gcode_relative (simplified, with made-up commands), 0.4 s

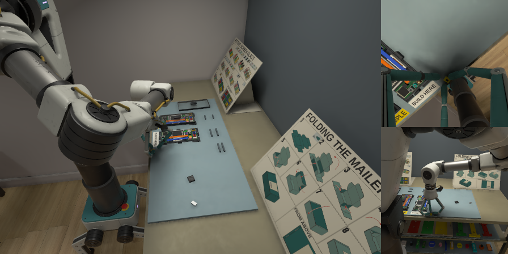R 329 -111 -3, 0 0 -100, -96 -27 0, 22, tips 0 -17 167, 15 8 168, -15 8 168. Base. Camera 432 -774 633, 6 79 -61, 99 -11 -4

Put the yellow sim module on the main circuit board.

G91 G1 X0.1 Y-0.9 Z-1.3 A0.0 B0.0 C0.0 S11.1
M100 (thumb) 0.0 4.4 -0.1
M100 (index) -5.0 -2.9 -0.1
M100 (middle) 4.6 -2.2 -0.1
